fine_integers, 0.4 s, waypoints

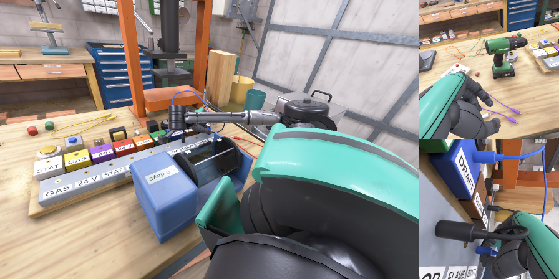R 338 -604 65, -51 -59 -63, 70 -71 9, 0, tips 13 37 123, 16 58 126, 6 45 63, -10 43 56, -22 42 51. L 422 299 282, -15 -45 -88, -95 30 0, 11, tips 15 -29 124, 15 -65 125, 6 -43 74, -10 -40 66, -22 -39 60. Base. Head -62 31. Camera 95 -78 417, 33 -76 -56, -88 -47 11
33816,-60437,6489,23495,9084,-10608,9,1331,3678,12297,1618,5844,12557,638,4529,6295,-1016,4290,5601,-2209,4171,5111,42173,29870,28167,16078,-21903,3961,1051,1498,-2869,12404,1535,-6531,12544,645,-4309,7440,-968,-3992,6583,-2163,-3888,5959,0,0,0,-10841,5482

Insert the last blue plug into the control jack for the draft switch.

33924,-60642,7011,23550,9167,-10684,0,1781,6083,11231,2072,3085,11233,631,4531,6285,-1033,4311,5579,-2142,4171,5175,42234,29735,28226,16083,-21907,3944,1093,1500,-2817,12483,1534,-6476,12494,640,-4309,7449,-1044,-4007,6596,-2138,-3948,5989,2,8,3,-10834,5484
